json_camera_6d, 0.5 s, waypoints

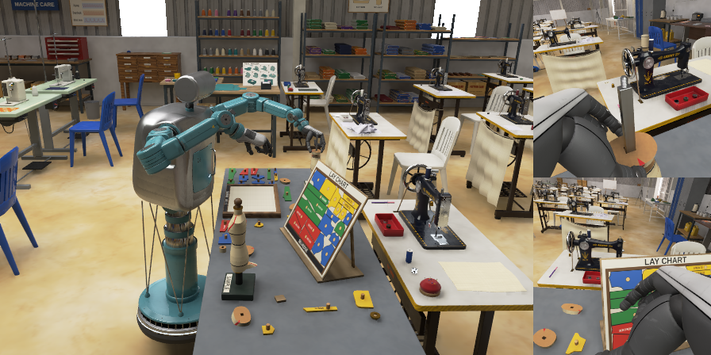R -23 -95 1841, 18 59 79, 95 10 -30, 41, tips 15 8 125, 15 85 126, 6 43 74. L 249 -136 2356, 1 96 -28, -100 1 0, 25, tips 15 -18 124, 15 -72 125, 7 -45 65. Base. Camera 854, 1 -94 -33
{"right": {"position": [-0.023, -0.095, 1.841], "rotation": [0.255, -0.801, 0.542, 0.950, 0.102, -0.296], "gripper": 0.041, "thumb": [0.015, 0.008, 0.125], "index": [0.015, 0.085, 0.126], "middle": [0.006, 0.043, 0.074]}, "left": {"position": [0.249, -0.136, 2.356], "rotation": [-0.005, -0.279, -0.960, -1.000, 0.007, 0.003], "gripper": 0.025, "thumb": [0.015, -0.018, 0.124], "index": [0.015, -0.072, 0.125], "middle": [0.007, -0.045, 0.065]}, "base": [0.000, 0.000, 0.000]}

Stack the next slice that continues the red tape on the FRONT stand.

{"right": {"position": [-0.023, -0.095, 1.841], "rotation": [0.255, -0.801, 0.542, 0.950, 0.102, -0.296], "gripper": 0.041, "thumb": [0.015, 0.008, 0.125], "index": [0.015, 0.085, 0.126], "middle": [0.006, 0.044, 0.074]}, "left": {"position": [0.248, -0.124, 2.361], "rotation": [-0.004, -0.278, -0.961, -1.000, 0.008, 0.002], "gripper": 0.027, "thumb": [0.015, -0.017, 0.124], "index": [0.015, -0.074, 0.126], "middle": [0.007, -0.044, 0.065]}, "base": [0.000, 0.000, 0.000]}
